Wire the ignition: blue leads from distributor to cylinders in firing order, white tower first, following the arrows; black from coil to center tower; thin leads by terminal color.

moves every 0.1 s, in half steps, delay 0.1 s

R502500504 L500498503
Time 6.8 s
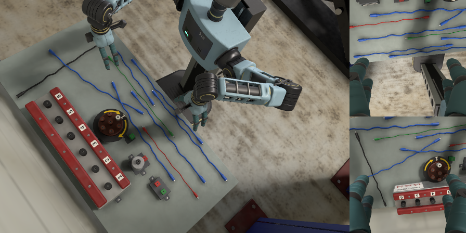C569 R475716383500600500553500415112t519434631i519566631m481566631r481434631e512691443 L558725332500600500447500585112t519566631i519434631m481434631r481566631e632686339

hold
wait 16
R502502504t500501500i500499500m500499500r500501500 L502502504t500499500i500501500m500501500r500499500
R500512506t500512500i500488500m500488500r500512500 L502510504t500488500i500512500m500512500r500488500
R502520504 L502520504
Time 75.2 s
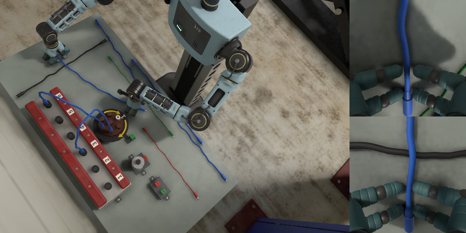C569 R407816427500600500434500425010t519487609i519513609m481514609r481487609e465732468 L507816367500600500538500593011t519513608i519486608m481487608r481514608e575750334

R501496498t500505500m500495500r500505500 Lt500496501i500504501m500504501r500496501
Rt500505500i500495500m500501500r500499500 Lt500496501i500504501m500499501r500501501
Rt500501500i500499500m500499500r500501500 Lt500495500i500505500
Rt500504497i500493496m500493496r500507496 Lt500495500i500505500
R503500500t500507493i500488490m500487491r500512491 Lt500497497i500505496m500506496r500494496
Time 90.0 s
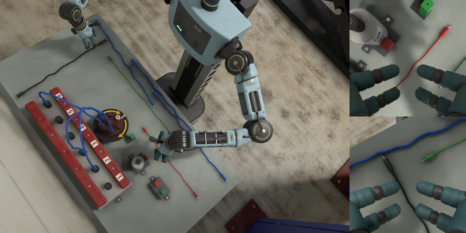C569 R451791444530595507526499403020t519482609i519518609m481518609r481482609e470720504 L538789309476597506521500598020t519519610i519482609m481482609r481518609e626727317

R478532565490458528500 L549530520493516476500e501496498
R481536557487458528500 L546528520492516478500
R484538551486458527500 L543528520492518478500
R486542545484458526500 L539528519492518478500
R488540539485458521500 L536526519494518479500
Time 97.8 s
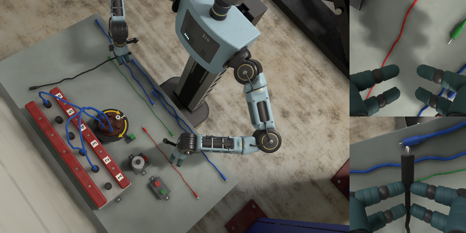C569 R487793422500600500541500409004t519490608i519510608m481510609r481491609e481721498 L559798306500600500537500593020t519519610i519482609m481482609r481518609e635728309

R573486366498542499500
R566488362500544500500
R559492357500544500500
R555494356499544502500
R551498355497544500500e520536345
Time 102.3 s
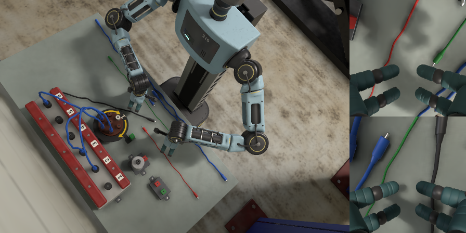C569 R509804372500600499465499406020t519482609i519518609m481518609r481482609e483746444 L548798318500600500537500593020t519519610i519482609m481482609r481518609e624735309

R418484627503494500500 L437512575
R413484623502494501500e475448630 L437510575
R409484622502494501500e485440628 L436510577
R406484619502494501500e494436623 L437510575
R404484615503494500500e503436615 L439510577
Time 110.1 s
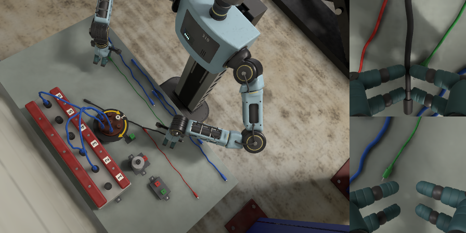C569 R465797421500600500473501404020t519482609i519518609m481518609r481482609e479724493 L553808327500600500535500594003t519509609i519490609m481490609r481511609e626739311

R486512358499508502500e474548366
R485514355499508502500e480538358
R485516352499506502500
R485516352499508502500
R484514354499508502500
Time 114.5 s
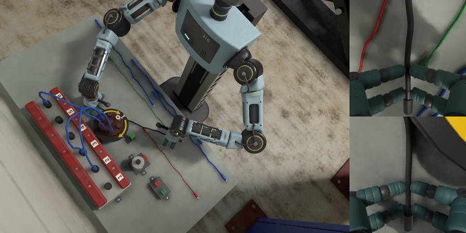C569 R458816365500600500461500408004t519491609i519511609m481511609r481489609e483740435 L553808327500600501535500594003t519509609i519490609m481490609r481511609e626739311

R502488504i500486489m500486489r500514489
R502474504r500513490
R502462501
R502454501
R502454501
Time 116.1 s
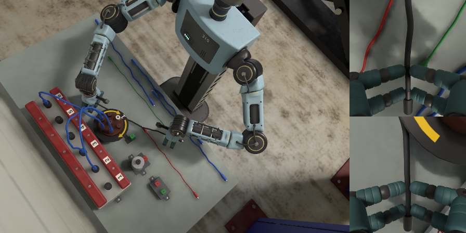C569 R458806365505600498458500409003t519491609i519510609m481510609r481490608e480738438 L552805327497600501533500594003t519509609i519490609m481490609r481511609e628738311

R507470501478520458500 L476422498508486525500
R506468499475520458500 L474420497507488526500
R506466499475520458500 L474420494507488526500t500495497i500508495m500507495r500492495
R506466502472520459500 L472422493507488526500i500507496m500506496r500493496
R506464502472520459500 L472424493507488526500
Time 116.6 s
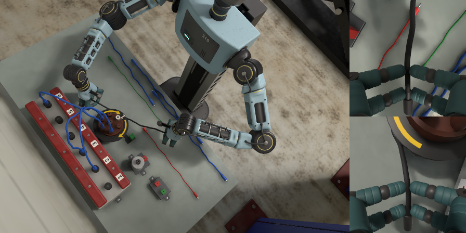C569 R460801364530594481447500415003t519491609i519510609m481510609r481490608e478738442 L547790326481598505525500597003t519509609i519490609m481490609r481511609e632732309

R507464504471520460500 L472426490507488526500e521464494
R505462504470520462500 L471428488505488528500i500507495m500507495r500493495
R503460505468520460500 L469430484505488528500t500493495i500509493m500508494r500491494
R506458505467522462500 L467430483507488529500t500494496i500508494m500510493r500489493
R509460505467522462500 L464436481505488528500t500495496i500508494m500508495r500492495
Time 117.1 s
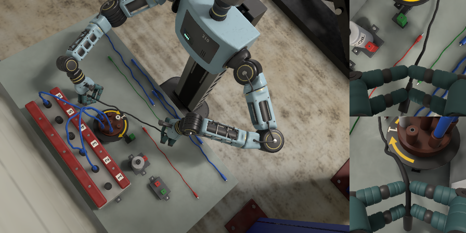C569 R461793363549577459436500423003t519491609i519510609m481510608r481490608e478741448 L540776323463593507517500598000t519506607i519494607m481494606r481507606e636725308

R512462505467522465500 L461442475504488529500t500494496i500509494m500509495r500492495
R510460506466522466500 L456448469504488529500t500493496i500510493m500510494r500491494
R513458506464522468500 L453456463503490528500r500490493
R515456507463524469500 L449466455503490528500m500510493
R519454505465526471500e525534557 L446476450501490527500t500494496i500509494m500508494r500492494
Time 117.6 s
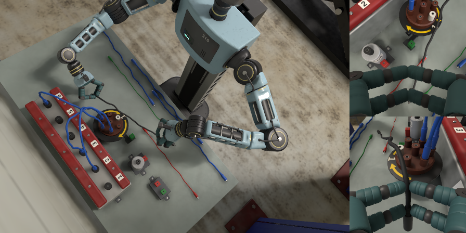C569 R463785363556553437425500434003t519491609i519510609m481510608r481490608e481747457 L532764318446584506510499600000t519505607i519495607m481495607r481506606e638723308

R518460507470524477500e523528553 L455484457501490524500t500498498i500504497m500503497r500496497
L471490473t500501500i500499500m500498500r500501500
Lt500502501i500498501m500498501r500502501
Lt500501500m500498500
hold
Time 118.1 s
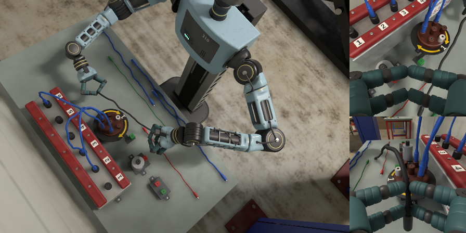C569 R466778364553533422417500444003t519491609i519510609m481510608r481490608e485752466 L523761311435576504505499600000t519507608i519493607m481493607r481507607e636725308

R502498501498500499500 L502500501t500497498i500504497m500504497r500497497
Lt500494495i500509493m500509493r500491493
Lt500492494i500511490m500511491r500489491
Lt500495496i500508493m500508494r500492494
R502502507503500503500 L502498504498502499500t500499498i500504496m500503497r500496497
R504506514510498506500 L503500505495506496500t500508501i500494501m500494501r500506501
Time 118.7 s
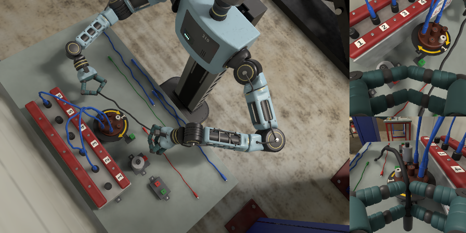C569 R466778364553532421417500444003t519491609i519510609m481510608r481490608e485752467 L523761310434575503504499600000t519505607i519495606m481495606r481506606e636725308

R505512522518496513500 L508512515491514490500t500514502i500486503m500486503r500514503
R507518529529496519500 L514532524487520484500t500514503i500484503m500485503r500515503
R507520532535494524500 L517552533484524482500i500489502m500489502r500511502
R508522538538494526500 L522568536484526479500t500503501i500495501m500495501r500505501
R509522539539496528500 L523576538484528476500r500501500
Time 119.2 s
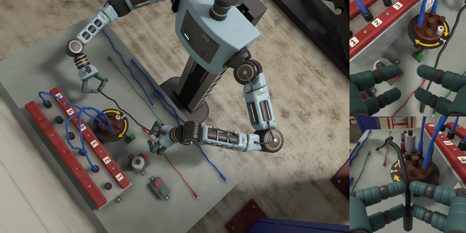C569 R467781368551546427418500443003t519491609i519510609m481510608r481490608e483750470 L525765313440580504514505599022t519520609i519481609m481482609r481519609e634726308

R509524542539496528500 L525578539484528476500r500499500
R510524545539496528500 L525574536485528474500t500499499i500501500m500501500
R510526550539496528500 L525570536486526476500t500499500
R513528560540494530500 L524562533488526474500
R515530570540494530500 L523556532486526473500t500499500r500499500
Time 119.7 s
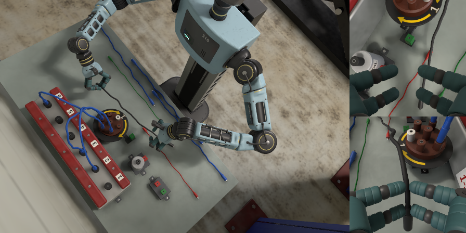C569 R468787376542572444420501441003t519491609i519510609m481510608r481490608e480744475 L529780320454589505533511594023t519520609i519481609m481481609r481519609e631731308

R516534584540496530500 L523550529487526471500t500499500i500501500m500501500
R517538598538496529500 L523548529487526471500t500499500
R519544602538496529500 L521544528490526471500
R519548599538496529500 L522540526490524471500
R518554588540496530500 L521540525492524470500
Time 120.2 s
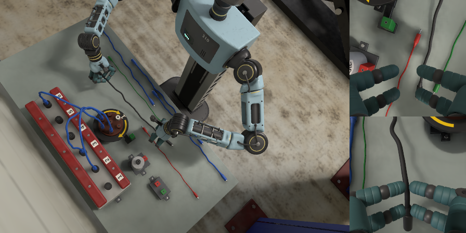C569 R470794392526591467421500438003t519491609i519510609m481510608r481490608e480739483 L534791326472596504551511585021t519518609i519482609m481482609r481518609e624736309

R517556577538496532500 L522540524490524468500
R514558564538496532500 L520540522492524470500
R514558556537496531500 L519540521492522470500
R509544539528498523500 L516530516494516476500
R506526524517498514500 L511518509
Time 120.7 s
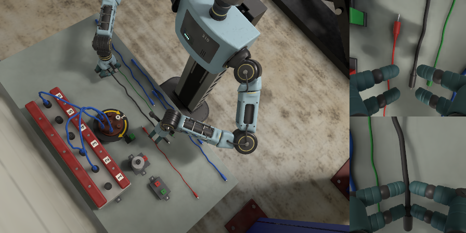C569 R473806408506599492423500436003t519491609i519510609m481510608r481490608e481738487 L538799330493600501565503576020t519518609i519482609m481482609r481518609e616740310

L506506505498504493500
L503502503
hold
hold
L504528508500510500500
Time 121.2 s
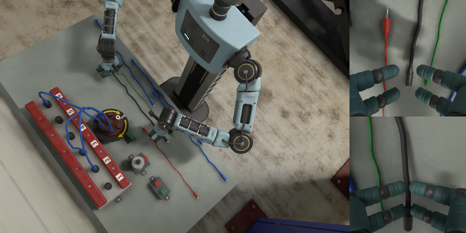C569 R473809411500600500423500436003t519491609i519510609m481510609r481490608e481739486 L539802331500600500569500573020t519518609i519482609m481482609r481518609e613741311

L506556515500520500500
L506574515500520500500
L504572511e494518510
L503558505
L503542503
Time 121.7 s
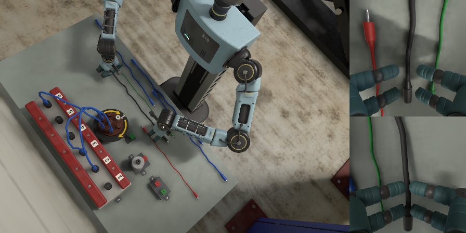C569 R473809411500600500423500436003t519491609i519510609m481510609r481490608e481739486 L540812333500600500575500566020t519518609i519482609m481482609r481518609e612744312

L503526500
hold
hold
hold
Li500500501m500500501r500500501
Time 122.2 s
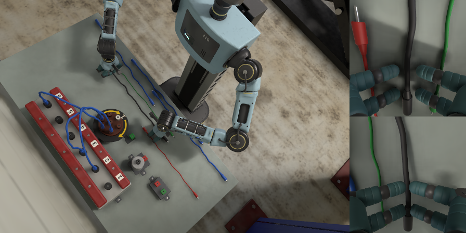C569 R473809411500600500423500436003t519491609i519510609m481510609r481490608e481739486 L540816333500600500575500566020t519518608i519482608m481482608r481518608e612745313

R501498498
Lt500496501i500504501m500504501r500496501
hold
L502508501t500496501i500504501m500504501r500496501
L502506501t500496501i500504501m500504501r500496501
L503504500t500496501i500504501m500504501r500496501
Lt500496501i500504501m500504501r500496501
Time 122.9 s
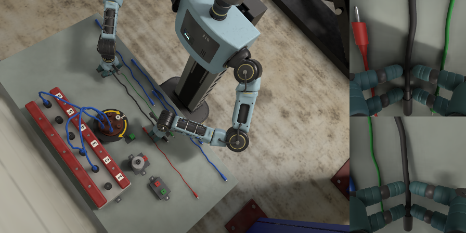C569 R473809411500600500423500436003t519491609i519510609m481510609r481490608e481739486 L540816333500600500575500566010t519513608i519487608m481487608r481513608e612745313

L503504500t500495500i500505500m500499500r500501500
Lt500495500i500505500m500499500r500501500
Lt500499500i500501500m500501500r500499500
Lt500497497i500506496m500507496r500493496
L503504500t500493494i500511492m500512492r500488492
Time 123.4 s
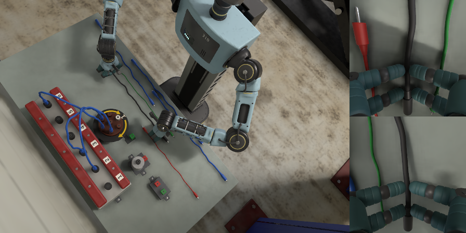C569 R473809411500600500423500436003t519491609i519509609m481510609r481490608e481739486 L540816333499600500575500566004t519509610i519489610m481487609r481513609e612745313

L503498500t500491493i500514489m500515489r500486489
L503488500t500491493m500513490
L503474500
L502462501t500494496i500510493m500509494r500490494
L502456501t500496497i500507496m500505496r500494496
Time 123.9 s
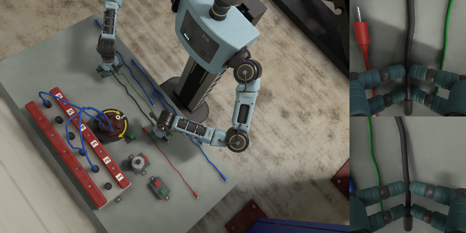C569 R473809411500600500423500436003t519491609i519509609m481510609r481490608e481739486 L540815333500600500575500566003t519509609i519490608m481490608r481511608e612745313

L502456501
L502466501
Lm500506496
hold
hold
